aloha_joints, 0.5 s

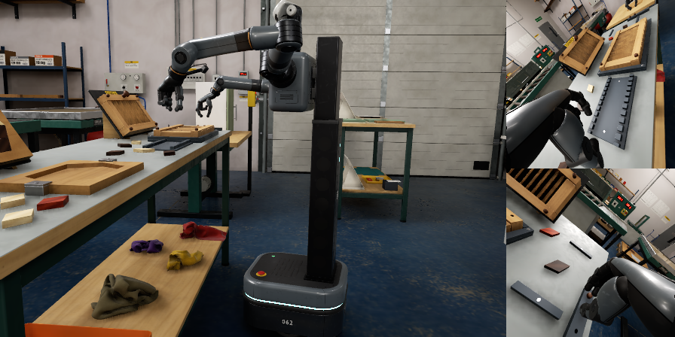R joints 37 72 -29 84 77 -58 3, 660 -453 944, 0 0 -100, 98 19 0, 23, tips 17 27 124, 25 66 125, 6 66 124, -13 40 67. L joints 91 136 -99 123 123 -50 -36, 400 478 996, 0 0 -100, -87 50 0, 26, tips 17 -17 108, 27 -75 109, 6 -43 74, -13 -41 66. Torso joints 617. Base. Camera -316 1897 1051, 27 -95 -17, -96 -28 2
[1.586, 2.368, -1.734, 2.153, 2.149, -0.869, -0.631, 0.27, 0.017, -0.017, 0.108, 0.027, -0.075, 0.109, 0.006, -0.043, 0.074, -0.013, -0.041, 0.066, 0.647, 1.263, -0.512, 1.462, 1.340, -1.019, 0.046, 0.24, 0.017, 0.027, 0.124, 0.025, 0.066, 0.125, 0.006, 0.066, 0.124, -0.013, 0.040, 0.067, 0.617, 0.000, 0.000, 0.000]

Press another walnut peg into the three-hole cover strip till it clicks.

[1.586, 2.368, -1.734, 2.153, 2.149, -0.870, -0.632, 0.27, 0.017, -0.017, 0.108, 0.027, -0.075, 0.109, 0.006, -0.043, 0.074, -0.013, -0.041, 0.066, 0.652, 1.185, -0.532, 1.300, 1.343, -0.960, -0.087, 0.24, 0.017, 0.027, 0.124, 0.026, 0.067, 0.124, 0.006, 0.067, 0.124, -0.013, 0.041, 0.067, 0.617, 0.000, 0.000, 0.000]
